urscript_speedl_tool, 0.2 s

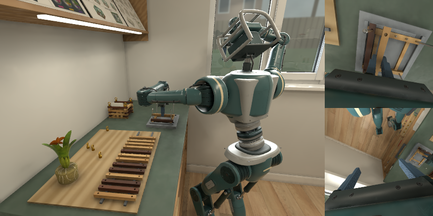R 448 92 1218, 0 100 0, -89 0 -46, 110. L -5 474 1193, -1 100 0, 18 0 98, 15. Base. Camera 550, -1 34 94, 100 2 0

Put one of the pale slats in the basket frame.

speedl(in_tool([0.000, 0.000, 0.000, 0.00, 0.00, 0.00]), a=5) # right
rq_move(0) # right
speedl(in_tool([-0.002, 0.001, 0.010, 0.01, 0.00, 0.04]), a=5) # left
rq_move(255) # left
set_base([0.000, 0.000, 0.00])
